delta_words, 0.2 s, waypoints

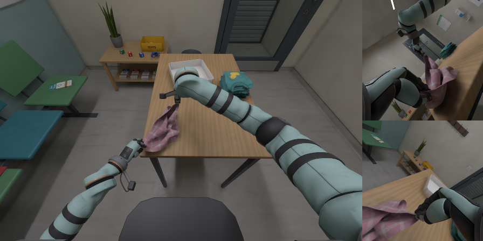R -18 432 434, -7 100 0, -12 -1 99, 0, tips 12 33 105, 18 38 104, 3 39 106. L -158 519 260, 24 79 57, -31 62 -72, 0, tips 13 -29 104, 20 -36 103, 4 -37 105. Base. Head 0 48. Camera 1400, 0 80 60, 100 0 0

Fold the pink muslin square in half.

R right 13 up 19 away 1 tipaway 3 ccw 1 tipleft 2t506536479i497479488m502488492 L left 6 up 29 away 17 cw 6 tipleft 3t502485494i496508496m500504498 B500501500
